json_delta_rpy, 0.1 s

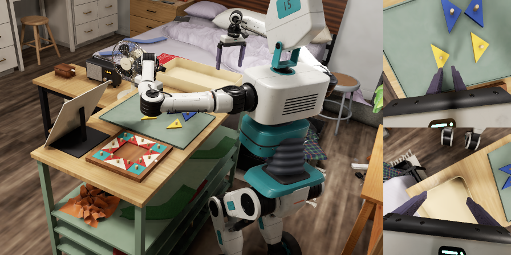R 544 -70 962, 0 0 -100, 0 100 0, 128. L 417 438 841, 1 -3 -100, -88 -48 0, 27. Base. Camera -965 1003 1687, 74 -43 -52, -46 -89 8

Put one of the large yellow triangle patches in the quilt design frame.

{"left": {"position": {"x": 7.3, "y": -6.2, "z": -2.3}, "rotation": {"roll": 0.2, "pitch": 0.6, "yaw": -1.5}}}
